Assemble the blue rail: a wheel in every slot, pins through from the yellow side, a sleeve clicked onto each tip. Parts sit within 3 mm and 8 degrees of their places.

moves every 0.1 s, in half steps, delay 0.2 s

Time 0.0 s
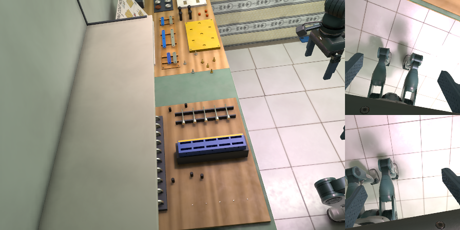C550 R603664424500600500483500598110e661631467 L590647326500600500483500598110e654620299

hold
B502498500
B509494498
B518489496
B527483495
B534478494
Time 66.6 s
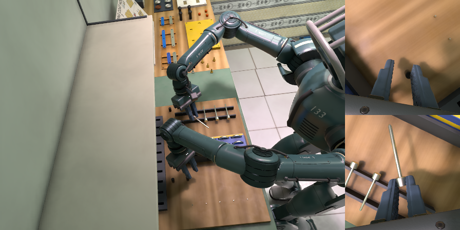C550 R499722425521594473420500439012e539662491 L493729365526594479437500422026e537661333

R501494486498568498500 L488500499500422500500
R503506484500544500500 L488500497500442500500
R503512486500522500500 L488502499498462500500
R501510490500508500500 L492500499500482502500
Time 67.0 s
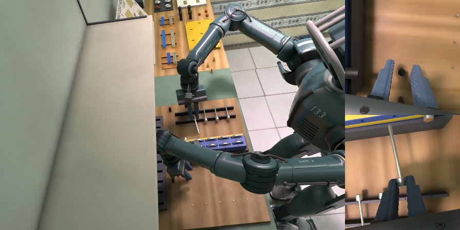C550 R499720423504594465401500489012e544658497 L490729365534594498494500400026e537665331

L496500500500494502500
L500498500
hold
L500504500
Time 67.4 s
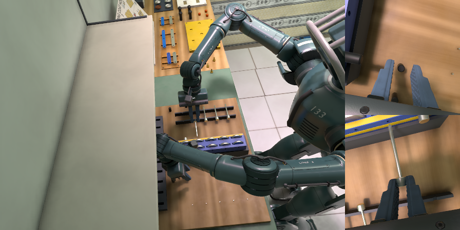C550 R499722421502594465400500495012e544657497 L489729364533594502506500400026e537666330

L496516498
L494530498
L496538500
L498534500500500498482
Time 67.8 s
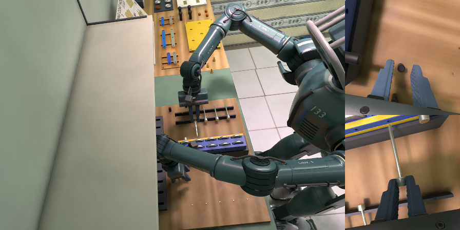C550 R499722421502594465400500495012e544657497 L489731364533594502506500400026e536666330

L500520500
L500508500
hold
L500498500
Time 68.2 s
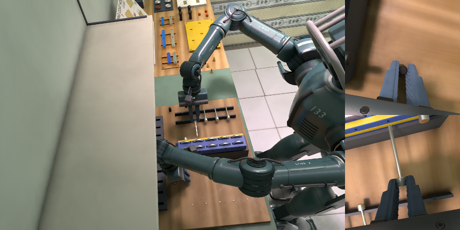C550 R499722421502594465400500495012e544657497 L488737364534594502506500400010e535671331

L502482502500502502500
L502468502500506506500
R500500500 L506466502501522522500e518442467
L512474505501536538500
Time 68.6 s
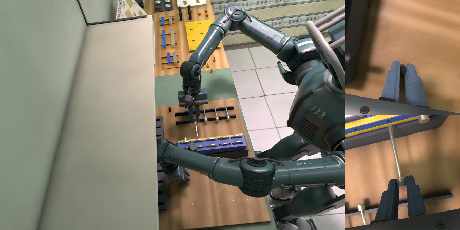C550 R499722421502594465400500495012e544657497 L488734365532595501504500400009e536668330

L518478505507548549500
L518484507514556555500
L517488509522564560500
L517488513530570562500
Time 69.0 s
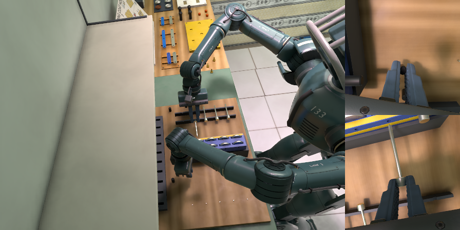C550 R499722421502594465400500495012e544657497 L491729366500600500472500404009e544654316

L517486513538572559500
L517486513547570551500
L519488513551566544500
L515490513550558535500e550616413
